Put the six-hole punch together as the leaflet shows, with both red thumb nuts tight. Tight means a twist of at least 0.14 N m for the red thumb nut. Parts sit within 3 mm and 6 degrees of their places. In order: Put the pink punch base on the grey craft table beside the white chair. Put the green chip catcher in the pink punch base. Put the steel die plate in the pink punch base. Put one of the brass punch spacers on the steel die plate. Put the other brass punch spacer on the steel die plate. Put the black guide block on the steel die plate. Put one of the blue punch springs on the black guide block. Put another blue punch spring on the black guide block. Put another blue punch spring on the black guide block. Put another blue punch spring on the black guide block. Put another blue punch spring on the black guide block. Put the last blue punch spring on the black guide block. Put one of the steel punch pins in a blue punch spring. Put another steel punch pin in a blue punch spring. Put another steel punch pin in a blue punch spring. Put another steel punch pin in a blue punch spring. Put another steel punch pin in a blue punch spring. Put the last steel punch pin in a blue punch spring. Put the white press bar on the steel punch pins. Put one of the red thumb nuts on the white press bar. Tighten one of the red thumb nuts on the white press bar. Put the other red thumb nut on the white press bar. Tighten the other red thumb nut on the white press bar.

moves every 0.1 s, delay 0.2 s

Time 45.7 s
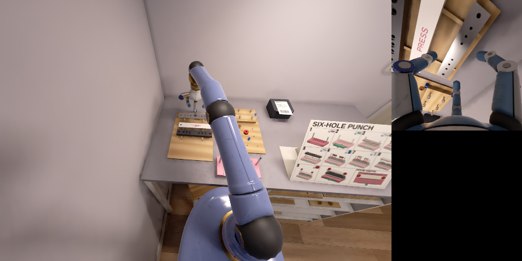C552 R502656415501600500509500600083t500450647i543525647m457525647e520589336 E505552

R499505500
hold
R500500500
hold
R500501500
R500508500
R500516499
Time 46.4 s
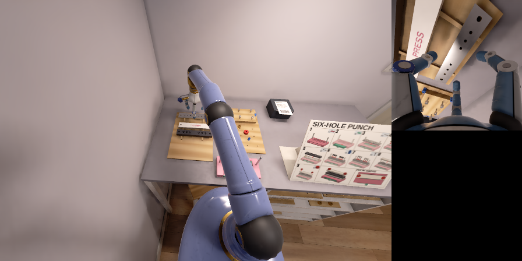C552 R501659415500600500509500600083t500450647i543525647m457525647e520590336 E505552

R500518499500500501500
R500515499
R500513500
R500511500
R500506500
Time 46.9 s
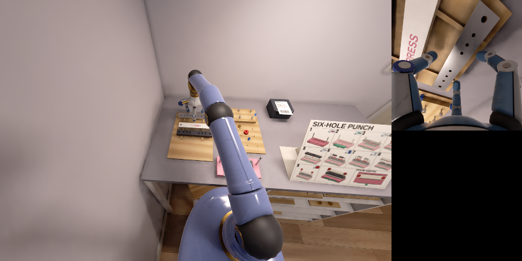C552 R501666414500600500509500600083t500450647i543525647m457525647e520592337 E505552

hold
hold
Rt500510500i499499500m501500500
Rt500512501
Rt500511501
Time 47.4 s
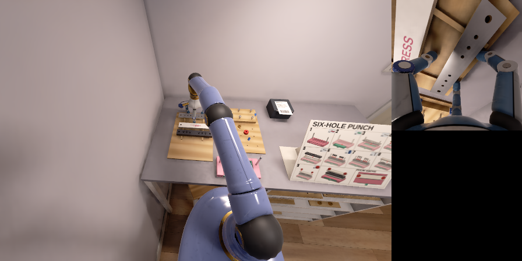C552 R501669415500600500508500600082t500452647i543525647m457525647e520592337 E505552

Rt500511501
Rt500512500
Rt500513499
Rt500513498
Rt500514497
